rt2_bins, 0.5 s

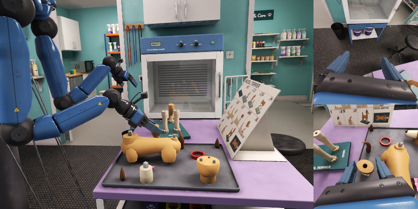R 512 -141 99, 76 -4 -64, -6 -100 0, 57. L 491 404 228, 53 55 -65, 72 -69 0, 94. Base. Camera 286 -963 393, 26 94 -22, 96 -28 -4

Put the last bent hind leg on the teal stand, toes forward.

0 128 128 128 128 128 128 173 128 128 128 128 128 128 0 128 128 128
